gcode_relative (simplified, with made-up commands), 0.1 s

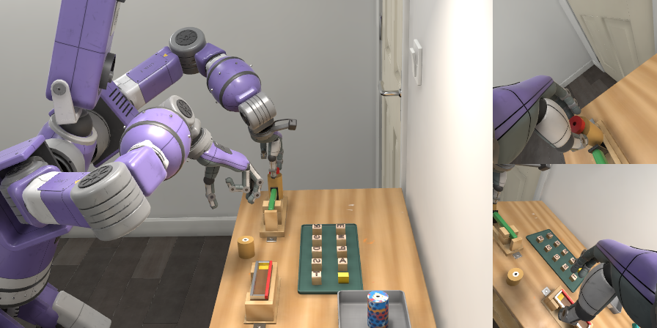R 439 -69 203, 0 0 -100, 95 32 0, 60, tips 15 9 125, 24 84 125, 6 84 125, -10 40 66. L 505 288 110, 0 0 -100, -9 -100 0, 34, tips 15 -22 125, 23 -72 126, 7 -71 125, -10 -40 66. Base. Camera 614 -1276 796, -11 91 -39, 99 8 -8

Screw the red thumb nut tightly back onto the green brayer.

T1 G91 G1 X0.0 Y0.0 Z0.0 A0.0 B0.0 C0.0 S59.8
